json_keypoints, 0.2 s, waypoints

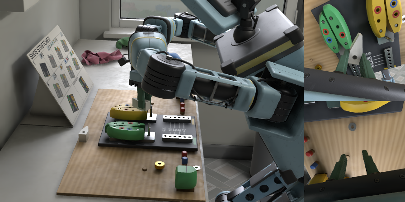R 462 -208 93, 0 1 -100, 99 13 0, 38. L 450 34 135, 0 1 -100, -56 -83 -1, 25. Base. Camera 379 1466 757, 3 -92 -39, -100 -5 3
{"right": {"points": [461.9, -209.3, 213.4, 433.7, -211.8, 93.3, 490.9, -204.0, 93.6]}, "left": {"points": [449.9, 32.9, 255.5, 436.9, 15.1, 135.3, 462.1, 52.9, 135.6]}, "base": [0.0, 0.0, 0.000]}

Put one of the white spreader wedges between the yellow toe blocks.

{"right": {"points": [462.8, -228.7, 196.5, 434.9, -236.2, 76.5, 490.7, -221.2, 76.5]}, "left": {"points": [431.7, -60.3, 252.0, 430.4, -70.6, 132.0, 431.9, -49.4, 132.0]}, "base": [0.4, -0.4, 0.000]}
